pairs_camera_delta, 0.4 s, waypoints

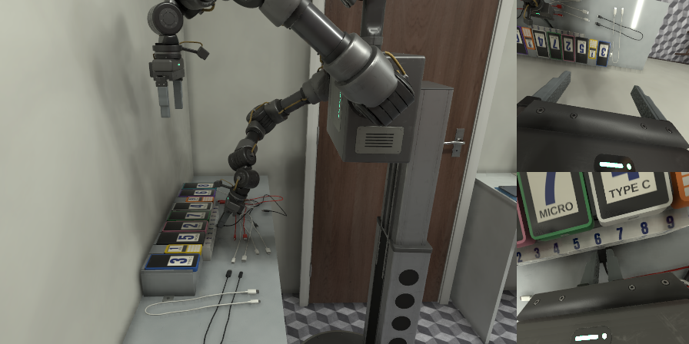R -143 197 1393, -48 82 30, -1 -35 94, 15. L -218 -162 919, 0 94 34, -6 34 -94, 110. Base. Camera 1502, 0 -94 -34

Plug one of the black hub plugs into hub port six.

R: position x=-14 y=+0 z=+0 rotation rx=+0.0 ry=-0.9 rz=+0.5 grip=-15 | L: position x=-3 y=+1 z=+0 | base forward=+0 left=+0 turn_left=+0.1
